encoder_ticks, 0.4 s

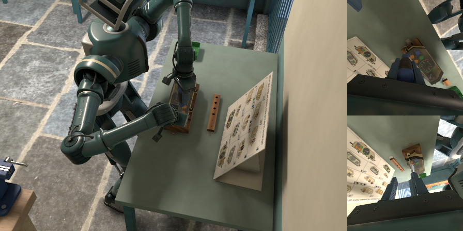R joints 78 75 -59 112 -53 82 -49, 383 -229 251, 0 67 -74, -100 1 1, 42. L joints 143 -11 -123 89 -28 64 113, 357 -96 225, 0 0 -100, -72 69 0, 29. Torso joints 380. Base. Camera 668 -1096 1256, -22 64 -74, 93 35 3
2939,2902,1375,3327,1447,2981,1494,42,3677,1928,649,3065,1728,2774,3335,29,380,0,0,2048

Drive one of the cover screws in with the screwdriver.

2939,2901,1375,3326,1447,2982,1494,42,3622,1954,695,3068,1645,2795,3115,0,380,0,0,2048
